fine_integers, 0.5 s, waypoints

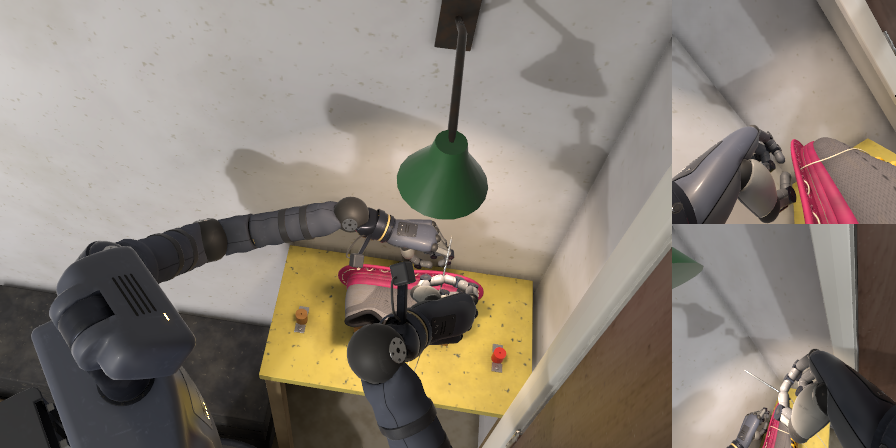R 516 -101 588, 44 71 -55, 82 -57 -7, 0, tips 18 39 106, 19 51 108, 7 45 63, -10 43 56, -22 41 51. L 684 71 222, 38 -39 -84, -65 53 -54, 5, tips 17 -33 106, 18 -61 108, 6 -43 75, -10 -40 66, -21 -39 60. Base. Camera 119 -448 1487, 28 47 -83, 87 -50 1
51616,-10062,58774,-21443,-10705,-11062,0,1760,3929,10646,1915,5104,10840,685,4489,6289,-987,4304,5626,-2162,4139,5129,68370,7114,22230,-11904,25810,-7959,477,1744,-3262,10642,1812,-6135,10760,617,-4344,7457,-997,-4015,6644,-2149,-3886,5996,0,0,0

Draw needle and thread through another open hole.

55247,-5968,47724,-23585,-11590,-8208,0,1981,5320,9645,2149,4193,10332,684,4493,6284,-999,4329,5612,-2090,4053,5196,68349,7110,22202,-11905,25815,-7967,538,1812,-3205,10650,1719,-6125,10800,611,-4353,7522,-981,-4028,6681,-2123,-3883,6002,1,0,1
